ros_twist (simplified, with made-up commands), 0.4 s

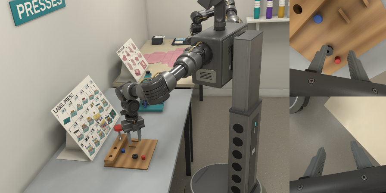R 460 -469 992, 0 0 -100, 99 -13 0, 52. L 251 575 872, 0 0 -100, -50 -86 0, 42. Base. Camera -687 1573 1759, 58 -69 -43, -79 -61 -9

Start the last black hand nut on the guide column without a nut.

right_twist: {linear: {x: 0.000, y: 0.001, z: 0.000}, angular: {x: 0.00, y: 0.00, z: 0.00}}
right_gripper: {position: 0.052}
left_twist: {linear: {x: -0.043, y: 0.074, z: -0.082}, angular: {x: -0.01, y: 0.01, z: 0.09}}
left_gripper: {position: 0.042}
cmd_vel: {linear: {x: 0.000, y: 0.000}, angular: {z: 0.000}}
